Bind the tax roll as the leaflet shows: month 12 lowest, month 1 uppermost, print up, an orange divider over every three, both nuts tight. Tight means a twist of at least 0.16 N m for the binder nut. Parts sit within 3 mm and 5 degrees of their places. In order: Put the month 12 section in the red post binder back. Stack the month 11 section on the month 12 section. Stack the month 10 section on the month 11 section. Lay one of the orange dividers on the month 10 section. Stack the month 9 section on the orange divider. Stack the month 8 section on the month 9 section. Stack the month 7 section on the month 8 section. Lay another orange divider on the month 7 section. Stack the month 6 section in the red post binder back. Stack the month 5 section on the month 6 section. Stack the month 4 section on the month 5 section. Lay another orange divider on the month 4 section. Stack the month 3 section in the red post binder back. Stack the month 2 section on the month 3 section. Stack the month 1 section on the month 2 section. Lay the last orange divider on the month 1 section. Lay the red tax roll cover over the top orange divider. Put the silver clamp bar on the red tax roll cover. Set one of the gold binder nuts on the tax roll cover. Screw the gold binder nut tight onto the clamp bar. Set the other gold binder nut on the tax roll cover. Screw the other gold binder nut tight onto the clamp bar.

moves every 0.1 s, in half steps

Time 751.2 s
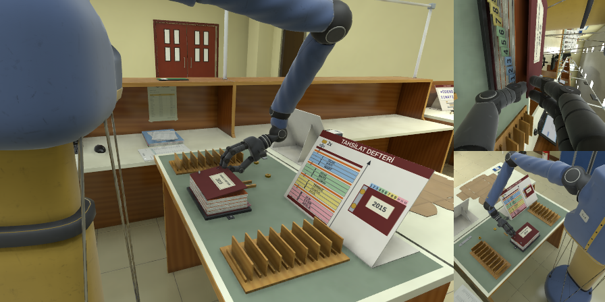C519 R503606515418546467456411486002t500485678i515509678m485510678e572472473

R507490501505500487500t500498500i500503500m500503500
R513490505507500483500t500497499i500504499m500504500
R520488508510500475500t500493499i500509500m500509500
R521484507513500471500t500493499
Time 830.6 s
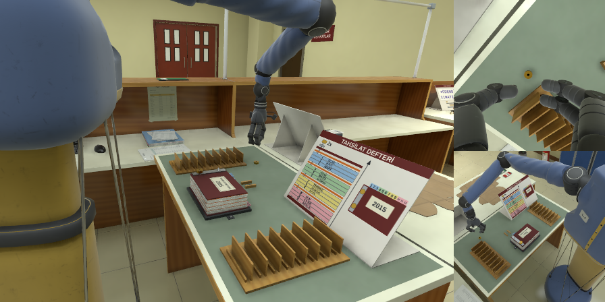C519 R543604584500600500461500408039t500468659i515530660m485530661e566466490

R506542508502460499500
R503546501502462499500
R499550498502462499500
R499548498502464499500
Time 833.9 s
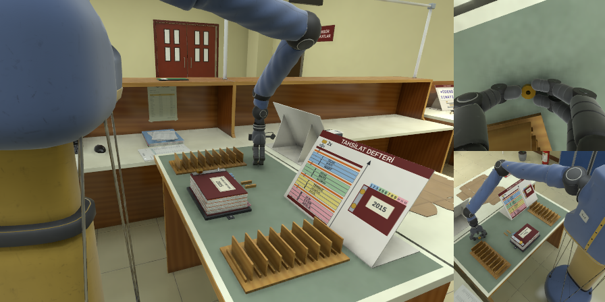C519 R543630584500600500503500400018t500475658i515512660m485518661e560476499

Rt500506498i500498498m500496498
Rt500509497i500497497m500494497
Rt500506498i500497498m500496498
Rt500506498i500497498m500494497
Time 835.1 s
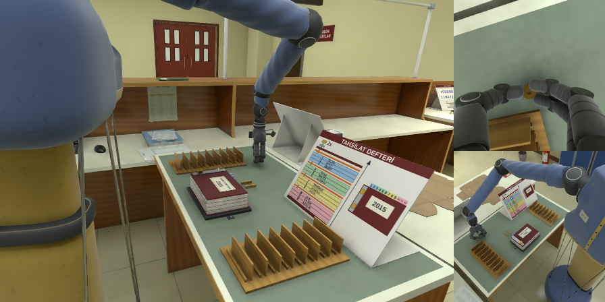C519 R544625584500600501507500400012t500479658i515508658m485518661e561474497

R497408495500478500500
R492398488498472501500t500509496m500488494
R485402478498468501500t500510495i500498499m500486493
R473418464498464501500t500511494i500497498m500485492
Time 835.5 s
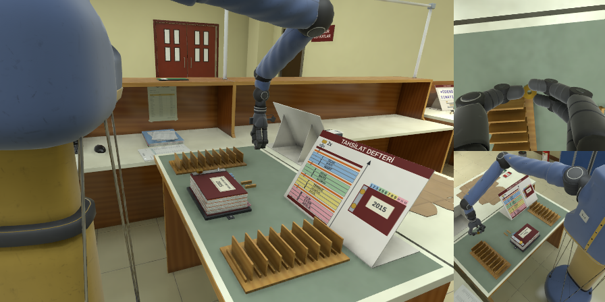C519 R542606582500600501526501403011t500480659i515507659m485519662e566465490

R463442447498462501500
R452468434498460501500t500512494i500496499m500484492
R448486425497460499500
R443496421498460501500
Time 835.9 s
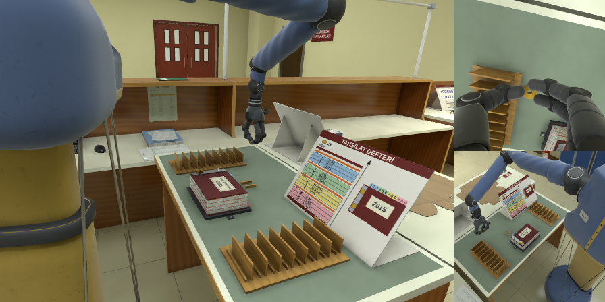C519 R533598570500600500552500415010t500480659i515506659m485519662e571461481

R443498419498460501500m500483491
R443498416498460501500
R443496419500460500500e511490472
R448496425500462500500
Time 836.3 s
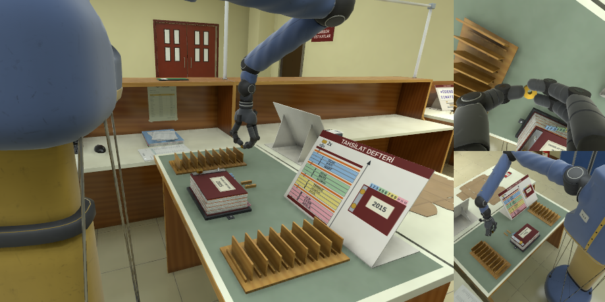C519 R522598553500600500575500433010t500480659i515506659m485519662e574459474

R451498431498462501500
R451498432498460501500i500499499m500482490
R455498435498460501500
R457498434498460501500
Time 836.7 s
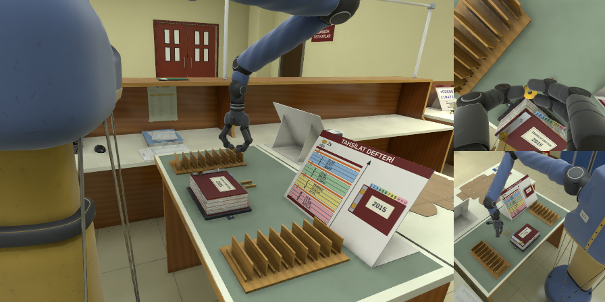C519 R512598539500600500590500457010t500481659i515506659m485519662e575459470

R455498435501460502500
R453496436501462502500
R456498437498462501500
R458500436497460499500
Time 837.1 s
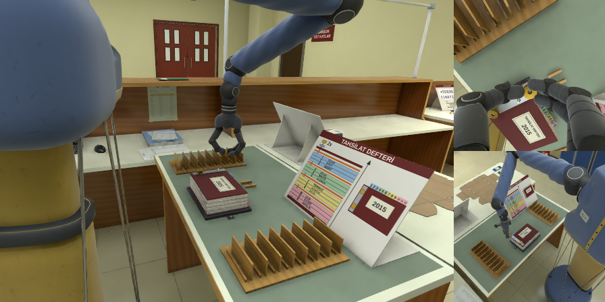C519 R503598526500600500599500485010t500481659i515506659m485519662e576459467

R458502441500460500500
R462508445500462500500
R470518457498468501500i500499500m500481489
R481528476498474501500
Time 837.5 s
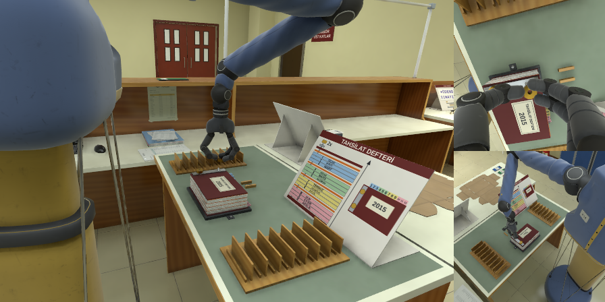C519 R496600515500600500599500512010t500481659i515506659m485519662e576461467

R491530491500480500500t500510495i500501501m500482490
R498518496t500509495i500502501m500483490
R498504496i500501501m500482489
Rt500508496i500503502m500484490
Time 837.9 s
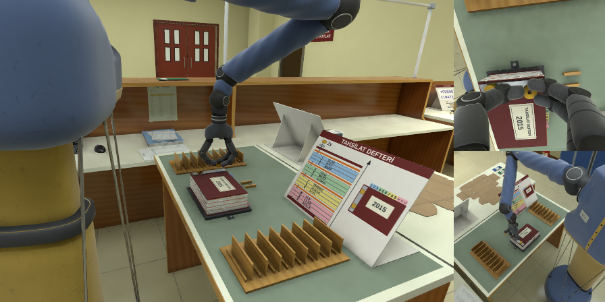C519 R495605514500600499598500521010t500480659i515506660m485519662e575463469

hold
R499496494
R504494480
R507494465i500500499
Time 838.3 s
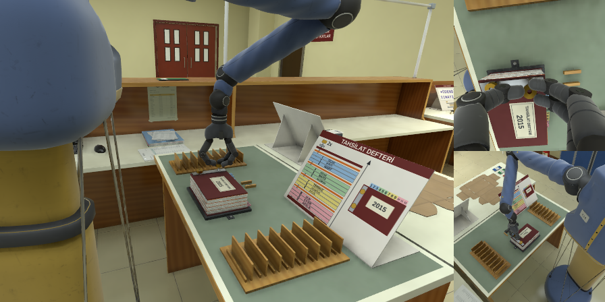C519 R495605513500600499598500521011t500480659i515508661m485519662e575462468

R508498458t500507496i500501500m500486492
R507504459t500506497m500487493
R506510466t500507496m500486492
R503514474i500496496m500486493
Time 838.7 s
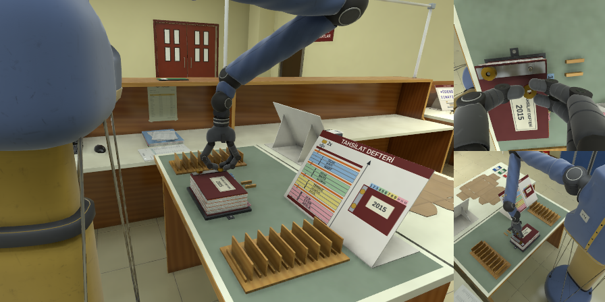C519 R497606505500600499598500521011t500480659i515509661m485519662e577461462

R500516487t500505497i500497497m500489494
R500514496t500506497i500498498m500487493
R499508498t500508496i500498499m500486492
Ri500498499m500485492
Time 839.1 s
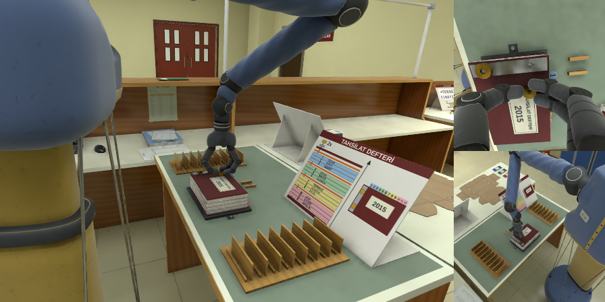C519 R498609503500600499598500521011t500480659i515507659m485519662e577461462

Rt500509495
hold
Rt500506497i500499500m500489495
Rt500502499i500501500m500497498
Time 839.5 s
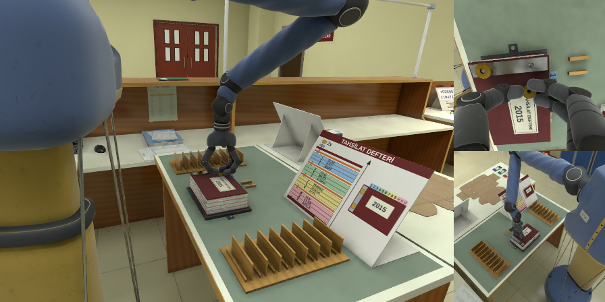C519 R498609503500600500598500521010t500480659i515505658m485519662e577461462

Rt500499500i500502501m500501500
Rt500497500i500504501m500503500
Rt500496500i500505500m500504500
Rt500493500i500513501m500507500
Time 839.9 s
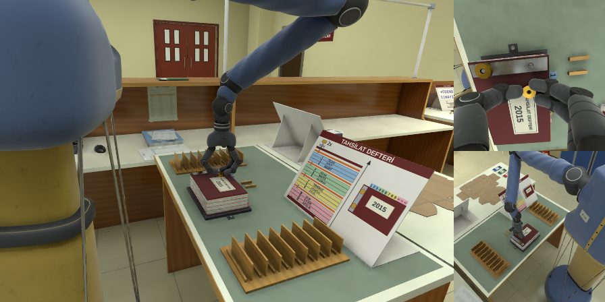C519 R498609503500600499598500521015t500477659i515509659m485521662e577461462

Rt500490501i500518501m500510499
Rt500494500i500516501m500507499
Rm500503499
Rt500500499i500505500
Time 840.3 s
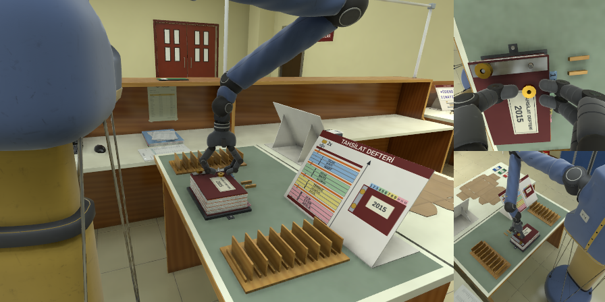C519 R498609503500600499598500521036t500469659i515527660m485529661e577461462

hold
hold
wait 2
R498506492
R498512487
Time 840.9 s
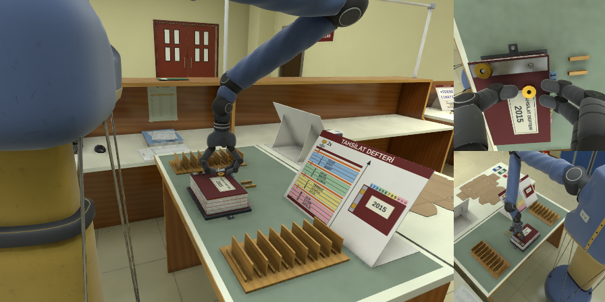C519 R498610503500600499598500521037t500469659i515529660m485529660e577462462

R499510489
hold
hold
hold
Rt500506500i500495500m500495500
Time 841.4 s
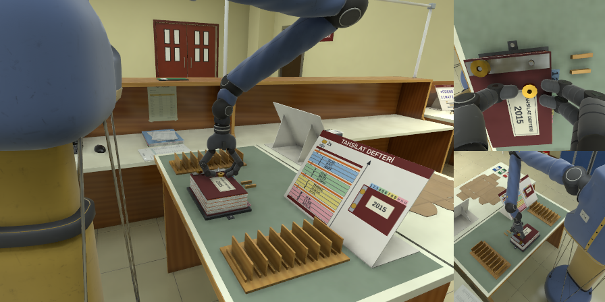C519 R498611502500600499598500521037t500469659i515529660m485529660e577462462

hold
Rt500505500i500495500m500495500
Rt500503500i500495500m500495500
Ri500495500m500495500
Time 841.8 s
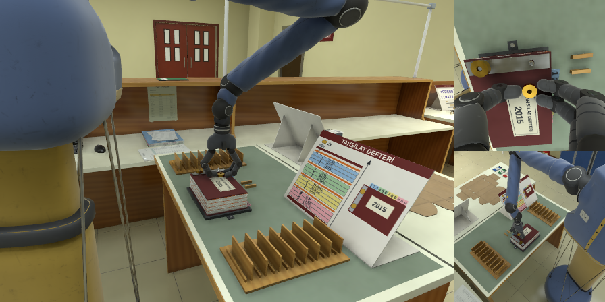C519 R498611502500600499598500521024t500476659i515522660m485522660e577462462

Rt500502500i500495500m500495500
Rt500503500i500495500m500495500
Rt500504500i500495500m500495500
Rt500504500i500495500m500495500
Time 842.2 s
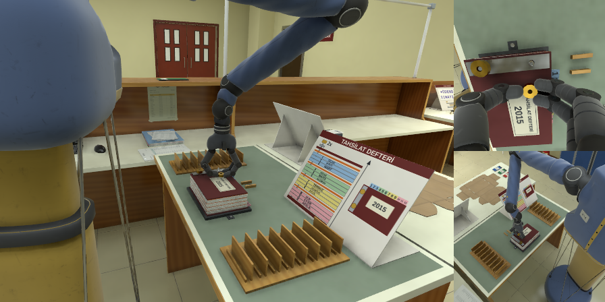C519 R498611502500600499598500521016t500478659i515517660m485517661e577462462

Rt500500499i500500499m500499499
Rt500502497i500498498m500498498
Rt500505496i500496497m500496497
Rt500507496i500495497m500495497
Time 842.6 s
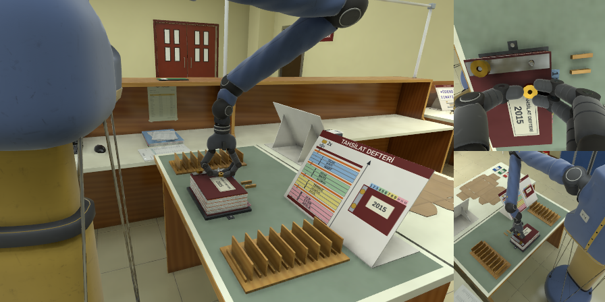C519 R498611502500600499598500521015t500479658i515517659m485516660e577462462

Ri500495498
Rt500506498i500494498m500494498
Rt500506498
hold
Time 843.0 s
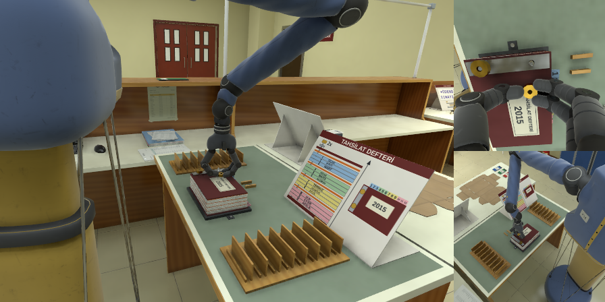C519 R498611502500600499598500521014t500479658i515516659m485515660e577462462

hold
R497482499
R496468502
R494468514
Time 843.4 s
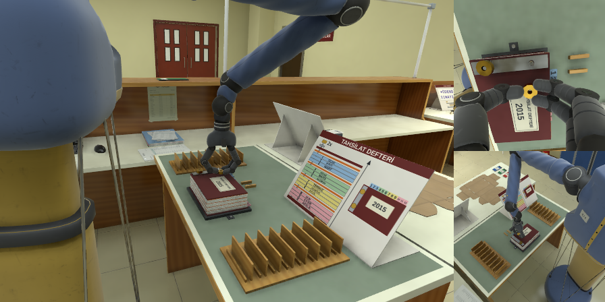C519 R498608502500600500598500521013t500479658i515515659m485515660e577461461

R491478527
R487488537e495500527
R486494540e490504534
R486496540e491506531
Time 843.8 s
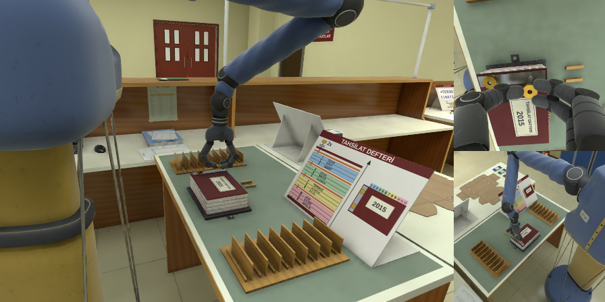C519 R495606511500600500598500521013t500479658i515515659m485515660e576461466

R488498530e492508524
R493496517e498502510
R497496504e502498499
hold
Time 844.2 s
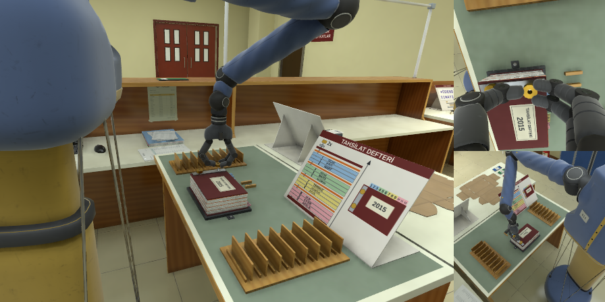C519 R494606514500600499598500521013t500479658i515515659m485515660e575462470

hold
hold
R498500501
R499502503
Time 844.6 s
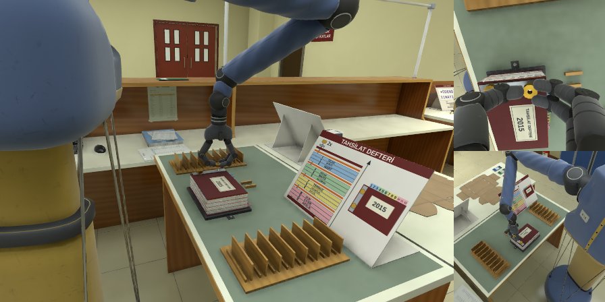C519 R494606514500600499598500521013t500479658i515515659m485515660e575462470

R500502500
hold
hold
hold
R496502497
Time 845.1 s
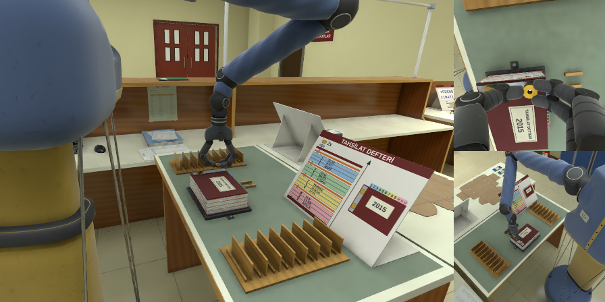C519 R495607514500600499598500521013t500479658i515515659m485515660e575463470

R498506496
R498504496
hold
hold
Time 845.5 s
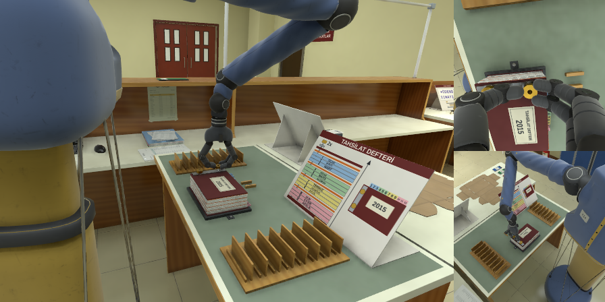C519 R495608514500600499598500521013t500479658i515515659m485515660e574463471

R497498499500522500500
R497500499500546500500
R497500499500572500500
R497500499500590500500
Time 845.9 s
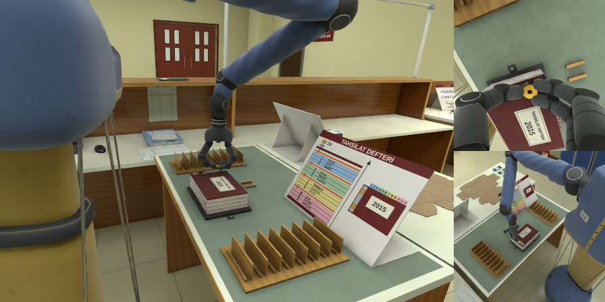C519 R495608514500600499600500491013t500479658i515515659m485515660e574464471

R499500498500598500500
R499498498500598500500e501496497
R500498500502600499500
R498498501502600499500
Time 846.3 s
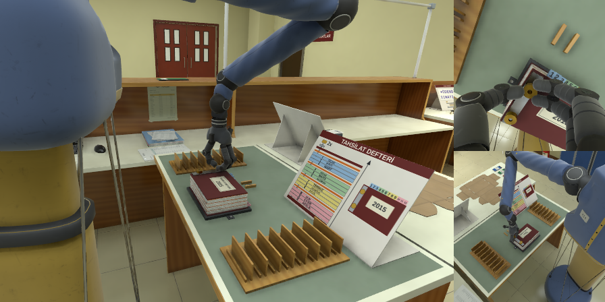C519 R495609514500600500569500427013t500480658i515515659m485515660e574463471

R497498499500598500500
R499498498500598500500
R499498498500598500500
R499498498500600500500e500496500
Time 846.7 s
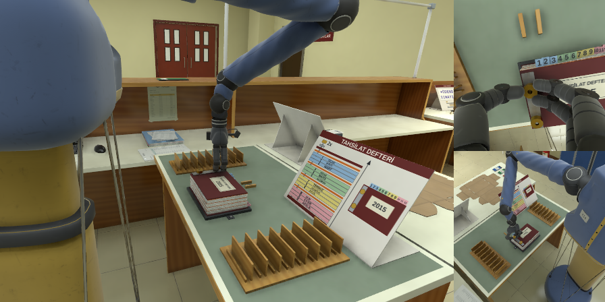C519 R495609514500600500513500401013t500480658i515515659m485515660e575464470

R499498498497600499500
R497498499497600499500
R497498499500600500500
R497496499500600500500
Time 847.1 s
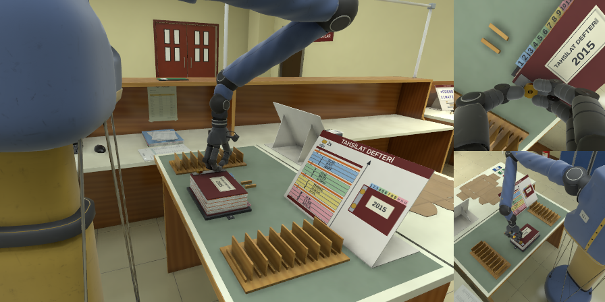C519 R495609514500600499436500423013t500480658i515516660m485515660e575464470

R498496496500600500500
R496498497500600500500
R496498497500598500500e500494500
R497496499500600500500
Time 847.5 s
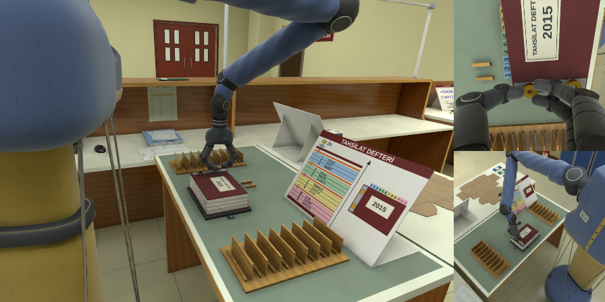C519 R495609514500600500401500485013t500480658i515515660m485515660e575464470

R497498499500598500500
R496498497498600501500
R496498497498600501500
R497498499500600500500
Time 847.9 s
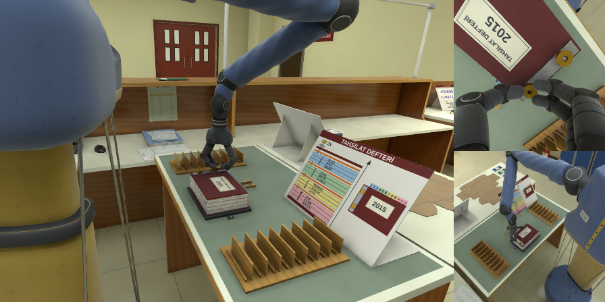C519 R495609514500600499411500547013t500480658i515515660m485515660e575464470

R497496499500600500500
R497498499500600500500
R496498500500600500500
R496498500500598500500e500496500
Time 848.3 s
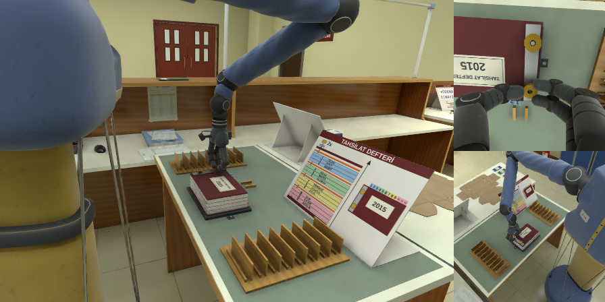C519 R495609514500600499473501596013t500480658i515515660m485515660e575465469

R496498500500600500500
R496498500500600500500
R497498499502580499500
R497496499502544499500
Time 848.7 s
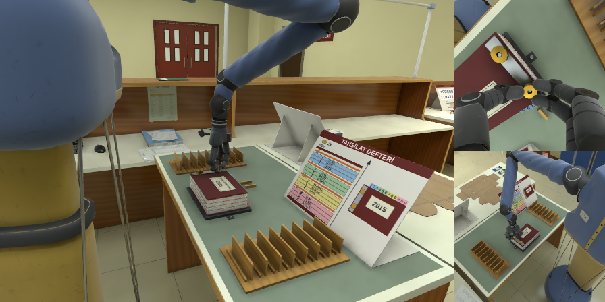C519 R495609514500600499540501592013t500480658i515515660m485515660e575465469

R497496499500514500500
hold
hold
Rt500503499i500497498m500497498
R497498499502496499500t500501500i500499500m500499500
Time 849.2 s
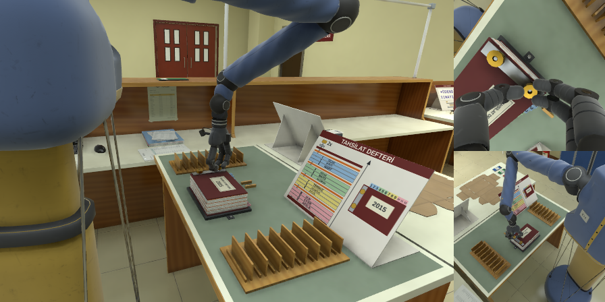C519 R495609514500600499546501589013t500480658i515515660m485515660e575465469

R497496499502492499500t500499500i500501500m500501500
R497496499500486500500t500497500i500503500m500503500
R497494499500476500500t500496500i500504500m500504500
R499494498500462500500t500495500i500507500m500508500
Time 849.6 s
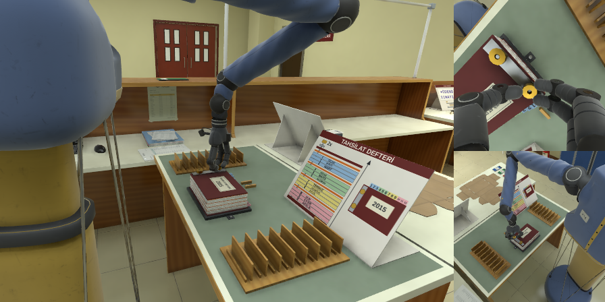C519 R495609514500600499537501593019t500476658i515518660m485518660e575465469

R498494496500436500500i500506500
R498494496500416500500t500500501m500504500
R499494498500406500500e505494496
R501496497501404502500
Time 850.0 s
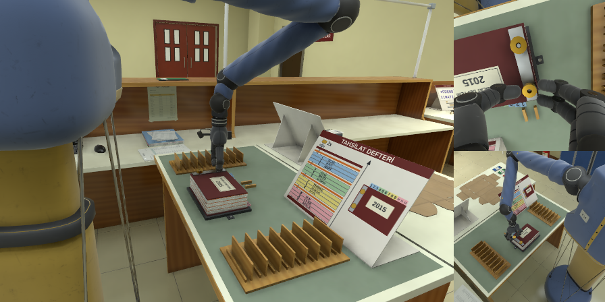C519 R495608514500600499491501600028t500474659i515523660m485524661e575465469

R499498498501402502500
R499498498502402499500
R499496498502402499500e499492503
R499496498500404500500
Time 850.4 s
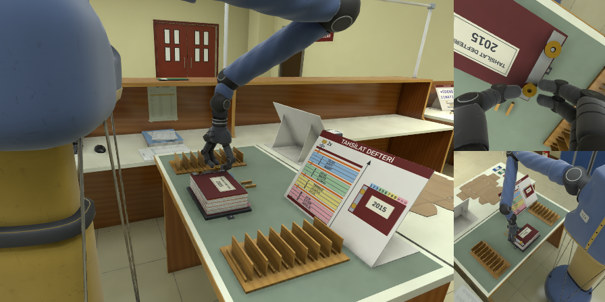C519 R495608514499600499422500563027t500475659i515524660m485524661e575464469

R498496501500404500500
R499498498500404500500
R499498498500402500500
R497498499500402500500
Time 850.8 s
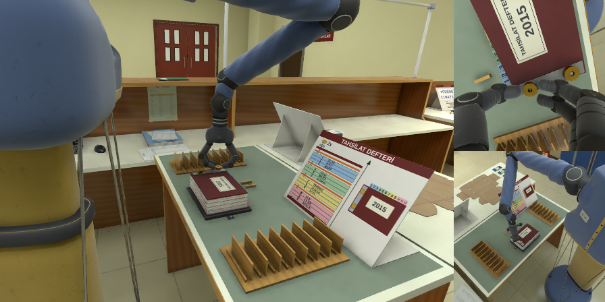C519 R495608514499600499400499498027t500475659i515524660m485524661e575464469

R497496499501402502500
R497496499501402502500
R497498499502402499500e500494504
R497498499502400499500
